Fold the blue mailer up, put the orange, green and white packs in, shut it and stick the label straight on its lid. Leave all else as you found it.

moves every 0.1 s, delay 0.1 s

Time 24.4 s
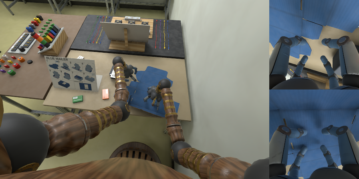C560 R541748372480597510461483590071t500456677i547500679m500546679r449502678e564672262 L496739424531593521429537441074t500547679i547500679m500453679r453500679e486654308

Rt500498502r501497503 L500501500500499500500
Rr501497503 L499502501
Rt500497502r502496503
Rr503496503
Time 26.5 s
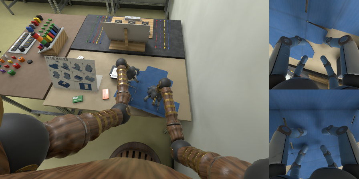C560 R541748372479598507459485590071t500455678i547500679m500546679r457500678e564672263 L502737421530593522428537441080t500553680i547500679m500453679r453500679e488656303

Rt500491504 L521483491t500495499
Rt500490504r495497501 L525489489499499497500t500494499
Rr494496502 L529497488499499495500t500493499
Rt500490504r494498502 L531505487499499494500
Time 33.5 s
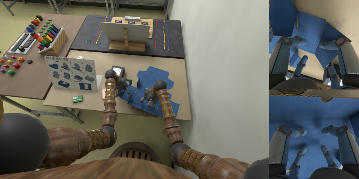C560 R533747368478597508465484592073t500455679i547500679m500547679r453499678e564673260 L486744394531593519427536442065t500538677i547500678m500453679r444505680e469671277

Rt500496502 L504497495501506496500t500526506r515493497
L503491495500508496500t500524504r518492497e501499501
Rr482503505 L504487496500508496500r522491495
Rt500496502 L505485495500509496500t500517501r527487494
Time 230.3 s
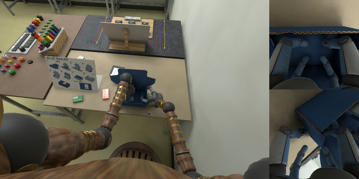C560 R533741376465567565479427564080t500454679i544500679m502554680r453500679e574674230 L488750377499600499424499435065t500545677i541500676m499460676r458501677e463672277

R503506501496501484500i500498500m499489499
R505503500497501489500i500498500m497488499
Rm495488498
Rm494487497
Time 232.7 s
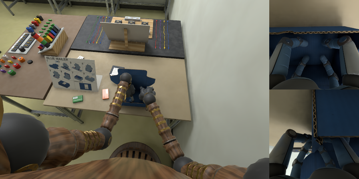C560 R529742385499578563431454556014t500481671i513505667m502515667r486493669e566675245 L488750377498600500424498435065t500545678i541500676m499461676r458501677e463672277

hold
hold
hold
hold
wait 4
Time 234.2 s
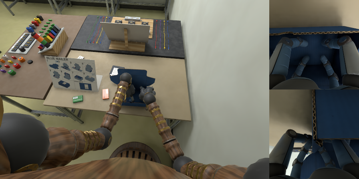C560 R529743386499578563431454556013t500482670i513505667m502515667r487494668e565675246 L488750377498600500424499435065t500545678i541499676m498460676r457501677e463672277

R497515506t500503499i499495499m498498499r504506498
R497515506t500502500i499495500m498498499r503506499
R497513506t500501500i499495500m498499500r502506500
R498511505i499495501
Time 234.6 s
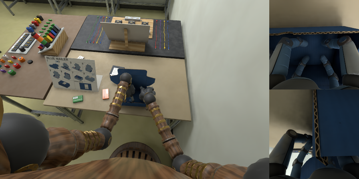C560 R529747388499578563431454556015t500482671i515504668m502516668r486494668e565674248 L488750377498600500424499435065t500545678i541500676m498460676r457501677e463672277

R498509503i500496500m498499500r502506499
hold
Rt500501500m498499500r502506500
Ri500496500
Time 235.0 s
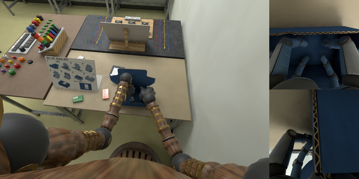C560 R530747388499578562431455557015t500482671i516504668m502517669r486495668e564674249 L488750377499600500424499435065t500545677i541499676m498460676r457501677e463672277

Rt500504498i495496498m498495497r506505497
R498507501503500501500t500513493i484496490m498483489r518505488
R499507501504500501500t500514491i482496488m498482487r519505486
Rt500518491i479496487m498479487r523505485
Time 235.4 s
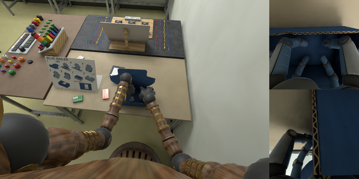C560 R530748388500578562432454557012t500483670i514503668m502515668r486495668e564674249 L488750377499600500424499435065t500545678i541499676m498460676r457501677e463672277

Ri481498488
Ri481497488
Rt500516490m498480486r522505484
hold
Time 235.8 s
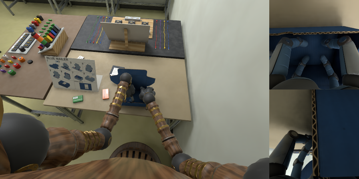C560 R530748388500578562432455557010t500484671i514503668m502514669r488495669e564674249 L488750377499600500424499435065t500545677i541499676m498460676r457501677e463672277

hold
R498507501505498501500
R498508501507498501500
R498509500507498501500
R498509500508498501500
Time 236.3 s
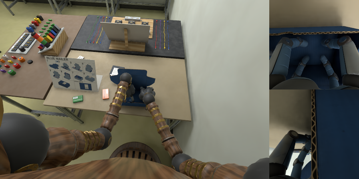C560 R530748388501577563432454557010t500484671i514503668m502514669r488495669e564674248 L488750377499600500424499435065t500545678i541499676m498460676r457501677e463672277

R499510500510497501500
R499510500511497502500
hold
hold
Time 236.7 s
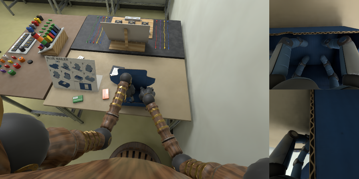C560 R530748388501577564432454557010t500484671i514503668m503514669r488495669e565674248 L488750377499600500424499435065t500545678i541499676m498460676r457501677e463672277

R499511500512497501500t500515491i483497488m497483488r520505486
R499512500513497501500t500512493i486497491m497486491r516505489
R500512499513496501500t500510494i489497493m497489493r513505491
R501514499513496501500t500510494i491498494m497492494r511506492
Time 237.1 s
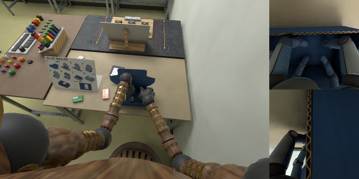C560 R529747389501575566432452555011t500482673i514501669m502512669r488493670e565674247 L488750377498600500424499435065t500545678i541500676m498460676r457501677e463672277

R502515498513497501500t500510495i492499495m498494496r510507493
R503516497513497500500t500510495i493499496m498495497r509507494
Rt500509495i494499496m498496497 Li504500502
Rt500510495i495500497r508507495 Lm502495502r499497501
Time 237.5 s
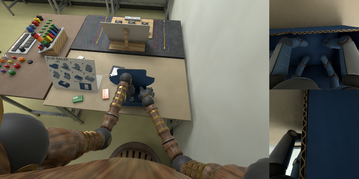C560 R528747390500572570432449553012t500480673i513500669m502512668r487493670e565674247 L488750377498600500424498434066t500546678i541500676m498461676r457503677e462672277

Rm498497498 Lt500499501
hold
Rt500508496i497499498m498499499r506507496
R504517497508498500500t500505498i500499501m498502501r502507498
R504518498t500504499i503499502m498504502r500507500 Lm502494502r498497501
R503518500507497501500t500502500i504499503m498505503r499507501 Lt500500501
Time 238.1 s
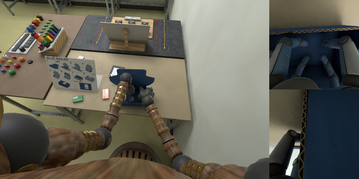C560 R529748390502573569432451554015t500481673i515501670m501515670r486495670e565674247 L488750377498600499424498435066t500546678i541499677m498460676r457502677e463672278

R501517501t500501500i504499502m498505502r498506501 Li505500502
R500516503507497501500t500501500i504499502m499504502r499505501
R500514504507496502500r499504500
Rt500501500i504499502m500502501r500503500
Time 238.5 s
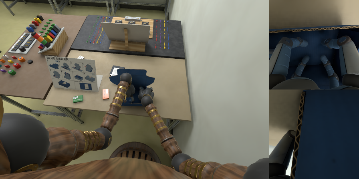C560 R529749390503573568432452555019t500480674i517501671m500519672r483497672e564674248 L488750377498600499425498434066t500545678i541499677m498460676r457502677e463672278

R500512503506496502500m500503501
Lt500501501
hold
Rt500500501i505499502r500503500
Rm499503502r500503501
R501511502505496502500t500502499i502499501m499500500r503503499
R501508502500495502500t500510494i492499495m499490494r513503492
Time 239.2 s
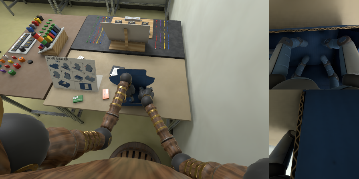C560 R529749390503573568432452555020t500480674i517501671m501519672r482497673e564674249 L488750377498600499424498434066t500545678i541499677m498460676r457502677e463672278

R501504501494495503500t500513492i486499491m499484490r519503488
R500500499491494503500t500515492i484498491m499483491r521502488
R499495498488493503500i487498493m499487494r518502490
R499492496487495502500m498488494
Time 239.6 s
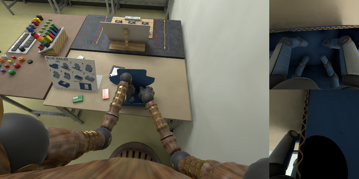C560 R529749389501582557430460559011t500483673i514503670m502515670r487497671e563674252 L488750376498600499425498434066t500546678i541500677m498460676r457503677e463672276

R498490496487496502500i486497491m497488493 Lt500499500i503500501m502495502r499497501
R497491497492497502500i485496490m496488492r515504490 Lt500498500i502499501m501496502r500497501
Rr514506490 Lt500496500i500499501m500498502r501498501
Rt500512492 Lt500494499i496498500m500501501r505497500
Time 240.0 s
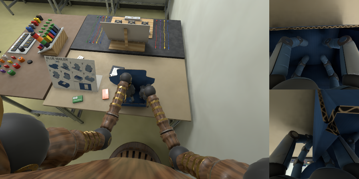C560 R529748387498588547428466561010t500484673i514503671m503514670r488495671e561673256 L488750375499600499424498435067t500547678i542502676m500460676r457502677e462672276

Lt500492498i494498499m500503500r506498499
Rt500509495i488496493m497491495r511504493 Lt500493498i495498499m500502500
R498497499502500501500t500503498i496499497m499497498r504502497 Lt500495499i498499500m501500501r501499500
R499499499504500500500t500499500i501500500m500501500r499500500 Lt500497500i502500501m500498502r498499501
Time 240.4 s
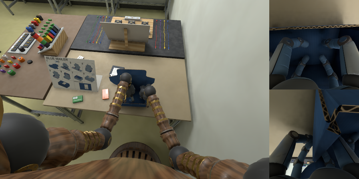C560 R529748387498588548428466561011t500483674i515503671m503514671r487495671e562673255 L488750375499600499424498435063t500545677i538500676m500462675r462501676e462672276

R499497499505500500500t500499500i501500500m500501500 Lt500499501i504500502m500496502r496499502
R499496497504500501500t500498500i502500500m500502500r498501500 Li505500502r495500502
R499497495503500500500i502500500m500502500r498501500 Lt500500501i506500502m500495502r494500502
R498496494502500500500t500493500i507499501m499508501r491502501 Lt500501502m500494503
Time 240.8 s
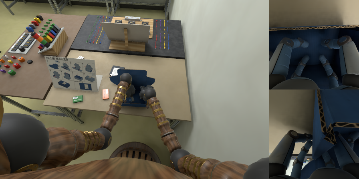C560 R529747387498585553428462559017t500480674i518504672m503517671r484495672e563674252 L489750376499600499424498435063t500544677i538499676m500461675r462500676e463672276

R497490492497501500500t500487503i515497505m498516505r484504505 Li507501503r493500503
R496484489491503501500t500484504i519496506m497518506r480505506 L499511498t500498501i502501501m500499502r498500501
R497480489487503501500t500490503i519495506m498512505r486504505 L498503498501499499500t500488497i487501496m500514496r513500496
R499478490484502501500t500496502i515496505m499505504r494502503 L498494498501498498500t500476490i471501486m500529486r529500486
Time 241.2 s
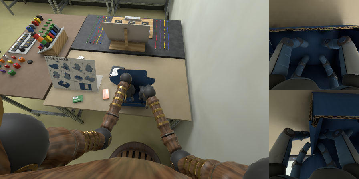C560 R528741382499590544430468564049t500465678i536501678m500533677r466499677e563674253 L489750375499600499424498435060t500541677i538500676m500462676r462500676e462672276

R500475491482502502500i510496503m500501502 L499487498501497497500t500469485i461500477m500540477r539500477
R500474491481501502500 L501482498501498495500t500476489i469500482m500531482r531500482
R502474491481500504500i499500500m500501500r500501500 L504488497500499492500t500517510i521500514m500478514r479500514
R505477492481499506500t500502499i494502498m500498499r502500499 L507495498499499489500t500519513i521498517m500478517r479498517
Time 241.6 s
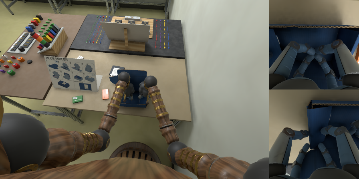C560 R528730377496598519432483572051t500464679i545498681m500535679r465500679e559671263 L489744374506600500427505432008t500517668i511502665m500489664r489502665e460673273

R509486493486499511500t500506498i487502496m500492497r508500497 L509498499499500488500t500514511i518498514m500482515r482498514
R513494495491499515500t500509497i484501494m500488495r513500495 L509498500500500488500t500502503i504499505m500495505r496500505
R513499496494499513500t500507497i487500495m500489496 L506498499500500491500t500497501i498500501m500502501r502500501
Rt500495502i501500502m500507503r494500503 Lt500495500i496500500m500505500r505500500
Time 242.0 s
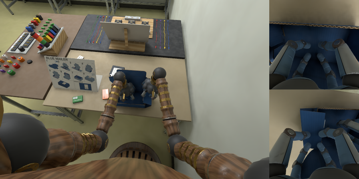C560 R532727374478598504434482573033t500472676i530500675m500525675r475500675e560670268 L493744374522598499428516432041t500532679i528500679m500471679r472500679e458673272

Rr490500504 Lt500495500i495500500m500505500r505500500
Lt500495500i495500500m500505500r505500500
R502500498500500503500 L501499499500500498500t500495500i495500500m500505500r505500500
R508501497499500509500 L504499499500500494500t500495500i495500500m500505500r505500500
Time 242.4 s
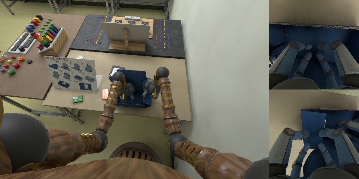C560 R533727374474597503434480573051t500465679i535500679m500535679r466500679e561670268 L494743374525597499429518432028t500525679i522500679m500477679r478500679e458673272

R511502496498500511500r499500500 L507499499499500491500t500495500i495500500m500505500r505500500
R507501497499500507500 L508500499499500489500t500495500i495500500m500506500r506500500
L509500499500500488500t500495500i494500500m500506500r506500500
L509502498500500489500t500495500i494500500m500506500r506500500
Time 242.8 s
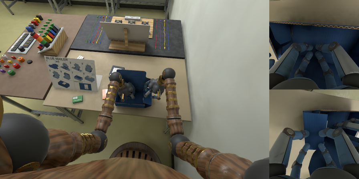C560 R535727373466594501436476573051t500465679i535500679m500535679r465500679e562670268 L498743374540591498433529432016t500518679i517500679m500484679r484500679e456673272

L510502498499500489500t500495500i494500500m500506500r506500500
L510503499499499489500t500495500i494500499m500506499r506500499
L510503499500500490500t500495500i494500499m500506499r507500499
L510503498500500490500t500495500i494500499m500507499r507500499
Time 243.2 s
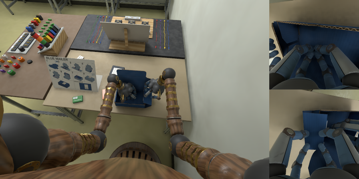C560 R535727373466594501436476573051t500465679i535500679m500535679r465500679e563670268 L503745374553585498437537432007t500514679i512500680m500488680r488500680e456673272

L511504498500500489500t500494499i494500499r506500499
L510504498500500489500t500493499
L510503499500500490500t500494497i491500496m500510495r510500495
L510504499499500490500t500494497
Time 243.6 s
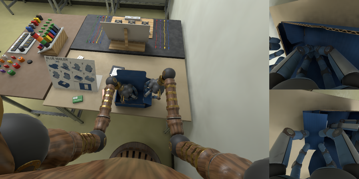C560 R535727373466594501436476573051t500465679i535500679m500535679r465500679e563670268 L508746374565576497444546432004t500512681i511500681m500488681r489500681e456673273

L508503498499500492500t500493496i490500495m500511495
L504501499
L502499499501500499500
Lt500494497i491500495m501510495
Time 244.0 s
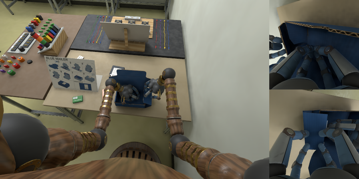C560 R535727373466594501436476573051t500465679i535500679m500535679r465500679e563670268 L510747374571571497447550431003t500512680i511500681m500489682r490500681e457673274

Lr509501495
Li491501495
Lm501509494
R501499499 Li492501495
R501499498 Lt500494496m500508495r508500495
hold
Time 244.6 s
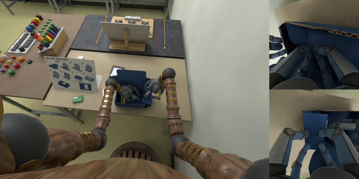C560 R535727373466594501436476573051t500465679i535500679m500535679r465500679e563670268 L510747374571571497447550431003t500512680i511501680m500489681r490500681e457673274

Lt500495496
Lt500495497
R501500499500500501500 L499499499
R505502497501500507500 L494499498500500503500
R510504495501501514500 L487499497500501507500i493501496m501508496r507500496
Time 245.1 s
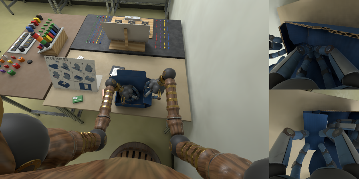C560 R536727373462592502437473573051t500465679i535500679m500535679r465500679e564670267 L509747373570572497446549431004t500513680i511501680m500489681r490501680e457673273

R513506493501502517500 L484499497501502509500
R513507494501502518500 L485500497501502508500r507501496
R510508495502501518500 L489503498500501506500t500495497m501507496
R508509497502501518500 L493507498500501504500i493501496
